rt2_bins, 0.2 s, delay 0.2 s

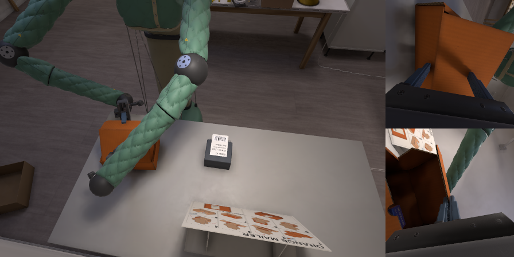R 659 -28 173, 87 36 33, -34 -3 94, 2. L 791 -5 109, -82 -6 -57, -57 -4 82, 90. Base. Camera 1189 375 959, -56 -10 -82, -13 99 -3

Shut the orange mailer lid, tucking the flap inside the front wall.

0 127 128 127 128 129 128 205 128 128 128 128 128 128 46 128 128 128
